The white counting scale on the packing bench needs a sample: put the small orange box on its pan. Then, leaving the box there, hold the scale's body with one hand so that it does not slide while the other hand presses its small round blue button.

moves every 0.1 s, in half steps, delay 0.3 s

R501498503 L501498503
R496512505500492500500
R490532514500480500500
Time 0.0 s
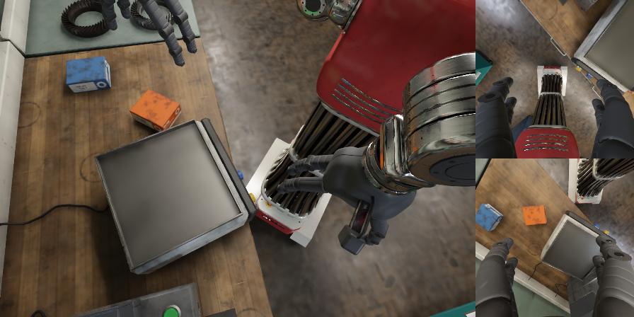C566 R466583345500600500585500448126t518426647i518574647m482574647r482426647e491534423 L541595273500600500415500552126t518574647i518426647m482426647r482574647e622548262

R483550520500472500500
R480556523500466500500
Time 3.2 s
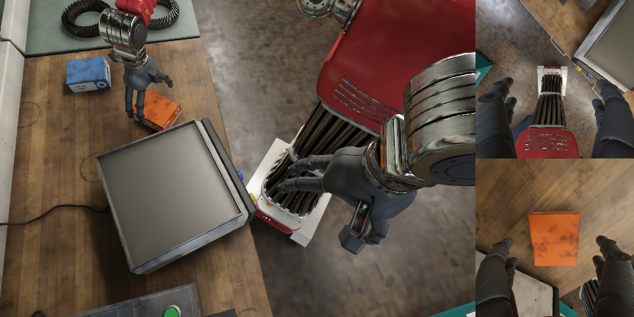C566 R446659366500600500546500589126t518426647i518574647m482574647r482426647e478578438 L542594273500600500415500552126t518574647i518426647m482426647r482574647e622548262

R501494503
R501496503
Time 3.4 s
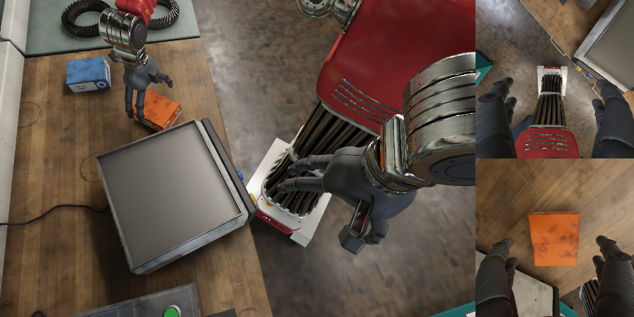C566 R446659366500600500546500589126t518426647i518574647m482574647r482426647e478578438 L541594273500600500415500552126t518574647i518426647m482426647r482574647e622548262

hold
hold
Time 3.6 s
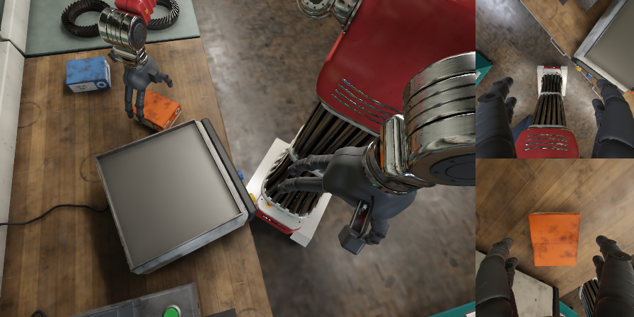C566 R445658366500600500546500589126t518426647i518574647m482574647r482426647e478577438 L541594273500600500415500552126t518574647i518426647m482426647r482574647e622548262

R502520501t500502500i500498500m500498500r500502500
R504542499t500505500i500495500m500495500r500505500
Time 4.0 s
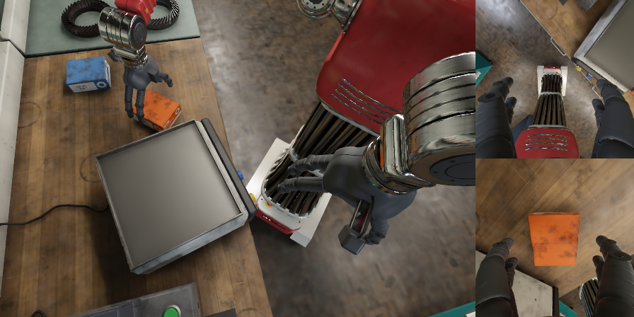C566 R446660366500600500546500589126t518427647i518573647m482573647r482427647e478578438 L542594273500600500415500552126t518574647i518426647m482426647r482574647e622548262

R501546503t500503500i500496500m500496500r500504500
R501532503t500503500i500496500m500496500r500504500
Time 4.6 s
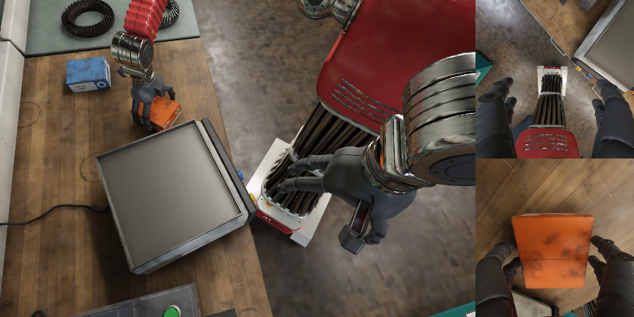C566 R446673366500600500546500589115t518434647i518565647m482565647r482435647e476584437 L541594273500600500415500552126t518574647i518426647m482426647r482574647e622548262

Rt500503500i500496500m500496500r500504500
Rt500503500i500496500m500496500r500504500
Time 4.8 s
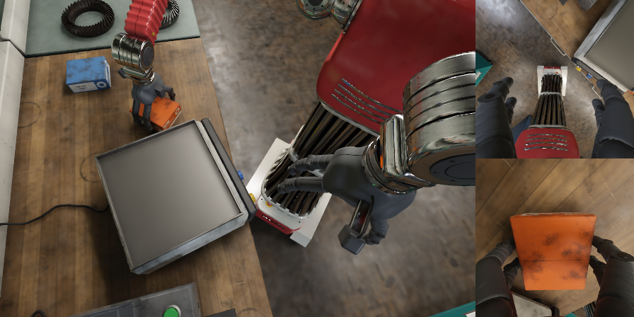C566 R446674366500600500546500589111t518436647i518562647m482562647r482438647e476585436 L541594273500600500415500552126t518574647i518426647m482426647r482574647e622548262

Rt500503500i500496500m500496500r500504500
Rt500503500i500496500m500496500r500504500
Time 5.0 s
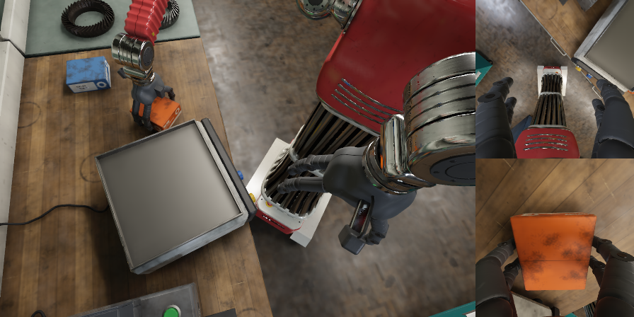C566 R446674366500600500546500589106t518438647i518560647m482560647r482440647e476585436 L541594273500600500415500552126t518574647i518426647m482426647r482574647e622548262

Rt500503500i500496500m500496500r500499500
Rt500503500i500501500m500501500
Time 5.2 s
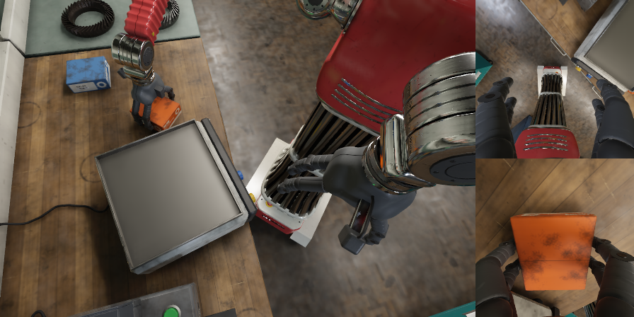C566 R446674366500600500546500589101t518440647i518557647m482557647r482442647e476585436 L541594273500600500415500552126t518574647i518426647m482426647r482574647e622548262

Rt500500499i500501500m500501500r500501500
Rt500507501i500489501m500489501r500512501
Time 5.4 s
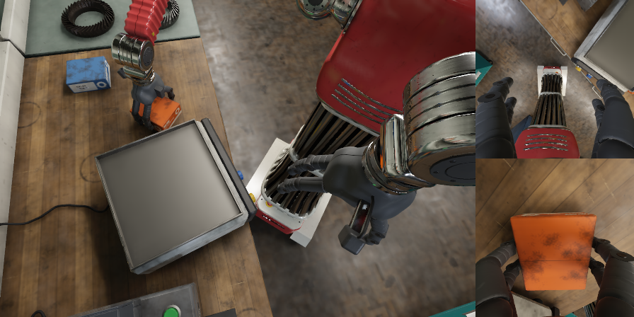C566 R446674366500600500546500589099t518442647i518557647m482557647r482443647e476585436 L541594273500600500415500552126t518574647i518426647m482426647r482574647e622548262

Rt500515501i500476500m500476500r500524500
Rt500521500i500468498m500468498r500531499
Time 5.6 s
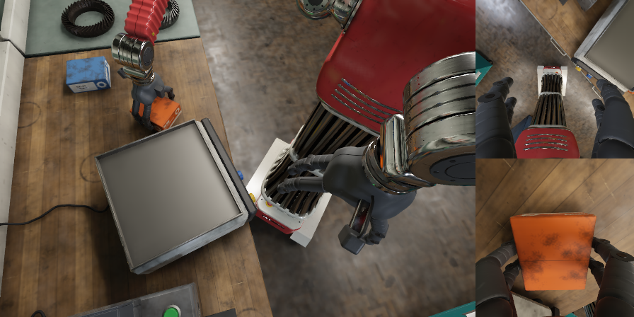C566 R446674366500600500546500589099t518442647i518557647m482557647r482442647e476585436 L541594273500600500415500552126t518574647i518426647m482426647r482574647e622548262

hold
Rt500519500r500530499
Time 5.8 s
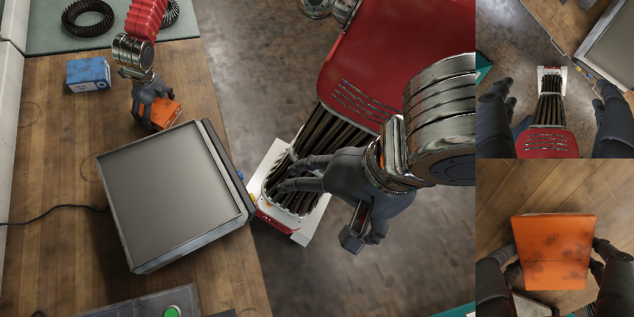C566 R446674366500600500546500589095t518444647i518555647m482555647r482444647e476585436 L541594273500600500415500552126t518574647i518426647m482426647r482574647e622548262

R501492503
R501474503
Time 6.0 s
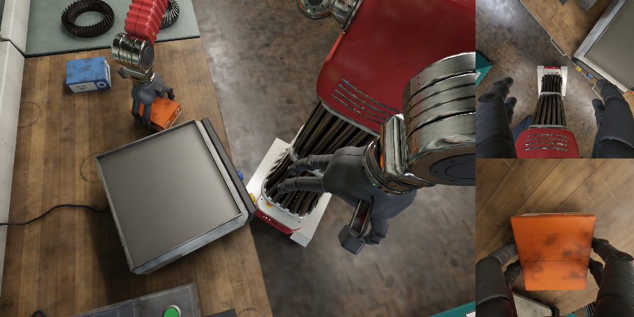C566 R446674366500600500546500589093t518445647i518554647m482554647r482445647e476585436 L541594273500600500415500552126t518574647i518426647m482426647r482574647e622548262

R500450500
R500424500500496500500
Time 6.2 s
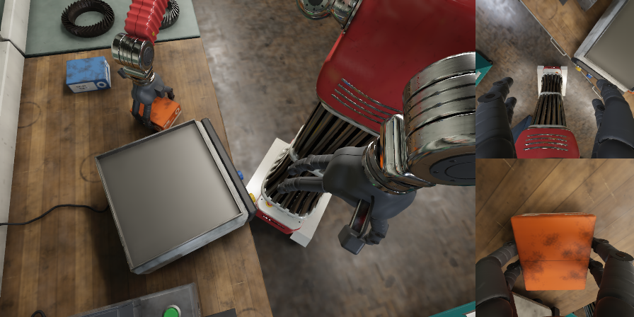C566 R446674366500600500546500589093t518445647i518554647m482554647r482445647e476585436 L541594273500600500415500552126t518574647i518426647m482426647r482574647e622548262

R502404501500490500500
R503398497500478500500
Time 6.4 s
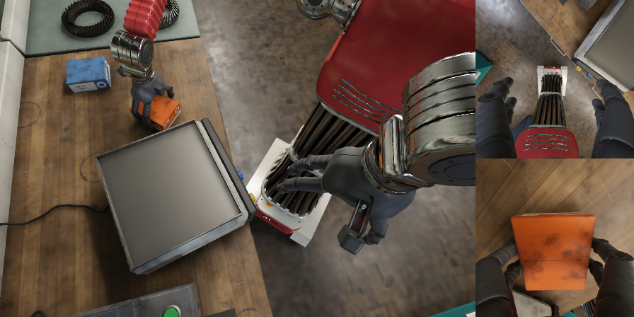C566 R446671366500600500546500589093t518445647i518554647m482554647r482445647e476584437 L541594273500600500415500552126t518574647i518426647m482426647r482574647e622548262

R505396491500468500500
R507408485500464500500
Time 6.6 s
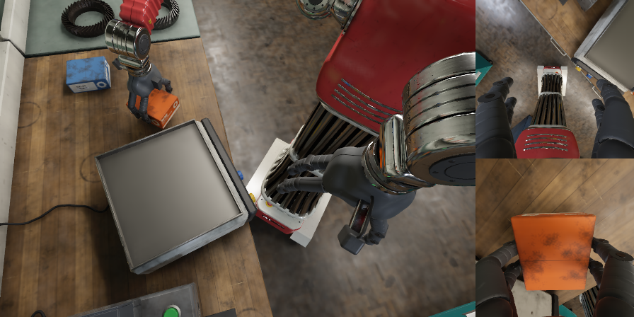C566 R446660366500600500543500590093t518445647i518554647m482554647r482445647e478578438 L541594273500600500415500552126t518574647i518426647m482426647r482574647e622548262

R510414476500464500500
R513428466500464500500
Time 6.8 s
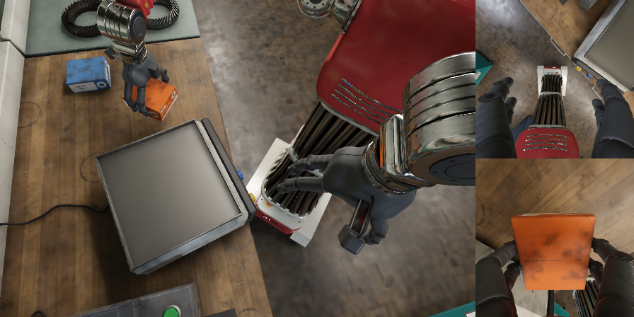C566 R446652365500600500536500593093t518445647i518554647m482554647r482445647e478576439 L541594273500600500415500552126t518574647i518426647m482426647r482574647e622548262

R514442462500468500500
R515452459501468498500e466634439
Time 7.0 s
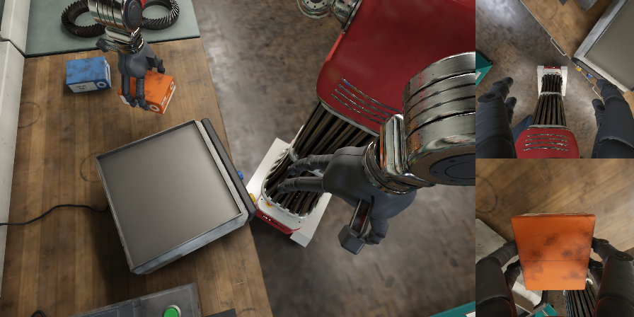C566 R447641362500600500519500598093t518445647i518554647m482554647r482445647e478576438 L541594273500600500415500552126t518574647i518426647m482426647r482574647e622548262

R517460453501468498500e470622422
R520464443500466500500e474582415
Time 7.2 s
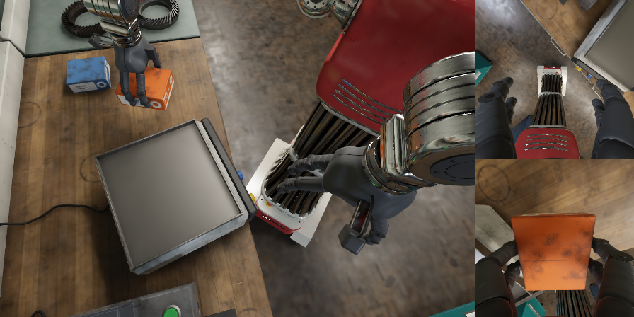C566 R449634358499600500507500600093t518445647i518554647m482554647r482445647e475585435 L542594273500600500415500552126t518574647i518426647m482426647r482574647e622548262

R523472440501468503500e479534426
R522480442501470503500e483502440
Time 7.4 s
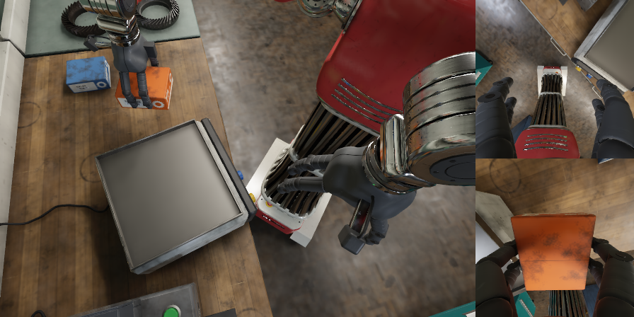C566 R450631354501600500496500600093t518445647i518554647m482554647r482445647e472598428 L541594273500600500415500552126t518574647i518426647m482426647r482574647e622548262

R523486440500466500500e485490447
R523492434498464499500e487492441
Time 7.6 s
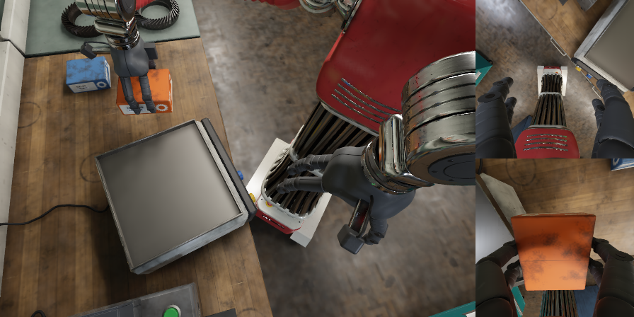C566 R452628347500600500484500599093t518445647i518554647m482554647r482445647e470603420 L541595273500600500415500552126t518574647i518426647m482426647r482574647e622548262

R524496430498464499500e489498440
R527498427500462500500e491500434
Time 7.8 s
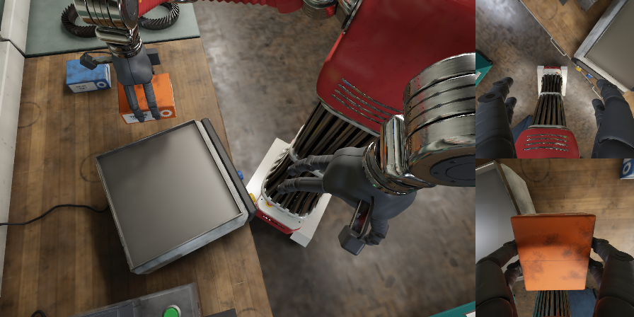C566 R455627341500600501472499596093t518445647i518554647m482554647r482445647e468602414 L541594273500600500415500552126t518574647i518426647m482426647r482574647e622548262

R527498427500462500500e493498433
R527498427498464499500e495490434
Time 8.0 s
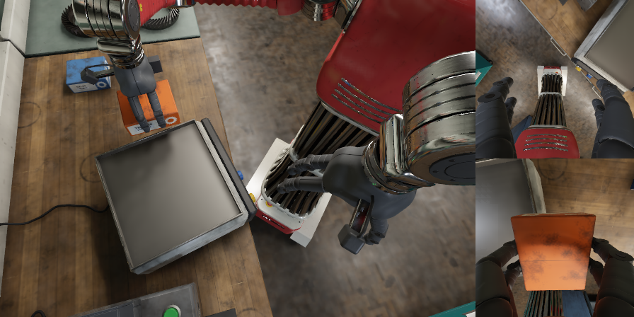C566 R457627333500600500459500591093t518445647i518554647m482554647r482445647e467602407 L541594273500600500415500552126t518574647i518426647m482426647r482574647e622548262

R527498425498464499500e497484434
R527498425500462500500e499476435
